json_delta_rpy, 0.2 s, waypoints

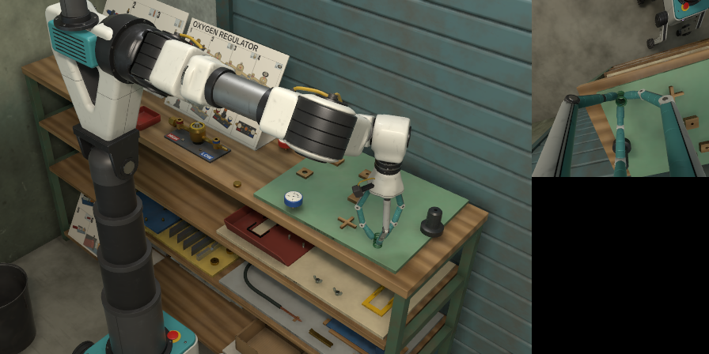R 333 -563 926, 0 0 -100, 75 66 0, 17, tips 0 -13 198, 13 7 199, -15 9 199. Base. Camera -761 -1120 1971, 62 52 -59, 64 -77 1

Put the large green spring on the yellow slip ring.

{"arm": {"position": {"x": 8.9, "y": 67.5, "z": 8.6}, "rotation": {"roll": 0.1, "pitch": 0.2, "yaw": 0.0}, "grip": 0.02, "thumb": {"thumb_x": 0.0, "thumb_y": 9.2, "thumb_z": -2.8}, "index": {"index_x": -14.0, "index_y": -6.0, "index_z": -5.0}, "middle": {"middle_x": 13.3, "middle_y": -7.5, "middle_z": -4.7}}, "base": {"forward": -0.1, "left": 0.1, "turn_left": 0.0}}
